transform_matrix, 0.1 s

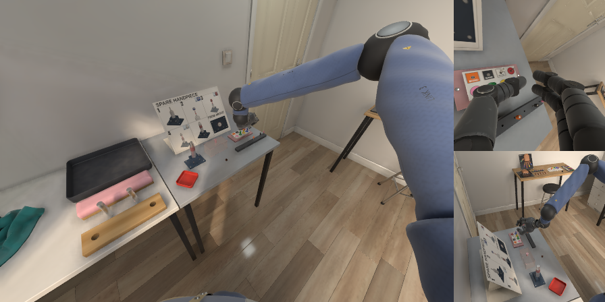R 979 -60 103, 78 -20 -59, 21 -80 56, 10, tips 0 -17 177, 15 15 178, -15 16 178. Base. Camera 141 4 598, 75 7 -66, 9 -100 0
matrix: 0.583 0.212 0.784 0.979 0.562 -0.802 -0.201 -0.060 0.586 0.558 -0.587 0.103; gripper: 0.010; thumb: 0.000 -0.017 0.177; index: 0.015 0.015 0.178; middle: -0.015 0.016 0.178
base: 0.000 0.000 0.000

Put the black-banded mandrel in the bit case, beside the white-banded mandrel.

matrix: 0.666 0.054 0.744 0.967 0.442 -0.832 -0.335 -0.097 0.601 0.551 -0.578 0.096; gripper: 0.011; index: 0.015 0.015 0.177; middle: -0.015 0.015 0.178
